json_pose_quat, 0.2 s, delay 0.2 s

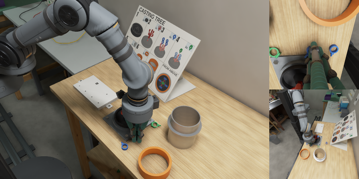R 367 -468 870, 0 0 -100, -74 -67 -1, 7. Base. Camera 4 -857 1575, 50 56 -66, 75 -66 1
{"arm": {"position": [0.367, -0.468, 0.870], "rotation": [0.002, -0.914, 0.405, -0.002], "gripper": 0.007}, "base": [0.000, 0.000, 0.000]}

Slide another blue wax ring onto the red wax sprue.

{"arm": {"position": [0.365, -0.470, 0.865], "rotation": [0.001, -0.914, 0.405, 0.001], "gripper": 0.000}}
